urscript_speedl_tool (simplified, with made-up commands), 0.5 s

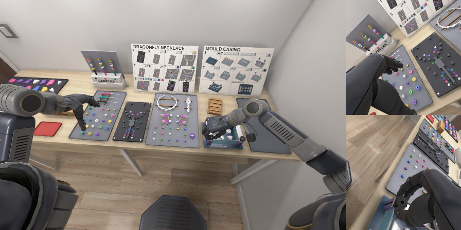R 189 580 309, 1 100 1, -100 1 6, 18, tips 15 31 124, 24 64 125, 6 65 125, -10 43 56, -22 42 51. L -333 435 327, 0 100 0, -9 0 -100, 96, tips 15 12 123, 21 -106 124, 4 -106 125, -13 -107 122, -28 -104 102. Base. Camera 664, 0 80 61, 100 0 0

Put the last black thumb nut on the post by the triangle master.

right: speedl(in_tool([0.003, 0.005, 0.003, 0.02, 0.02, 1.76]), a=5)
right: rq_move(247)
right: set_thumb([0.000, 0.000, 0.000])
right: set_index([0.000, 0.000, 0.000])
right: set_middle([0.000, 0.000, 0.000])
right: set_ring([0.000, 0.000, 0.000])
right: set_little([0.000, 0.000, 0.000])
left: speedl(in_tool([0.000, 0.000, 0.000, 0.00, 0.00, 0.00]), a=5)
left: rq_move(0)
left: set_thumb([0.000, 0.000, 0.000])
left: set_index([0.000, 0.000, 0.000])
left: set_middle([0.000, 0.000, 0.000])
left: set_ring([0.000, 0.000, 0.000])
left: set_little([0.000, 0.000, 0.000])
set_base([0.000, 0.000, 0.000])
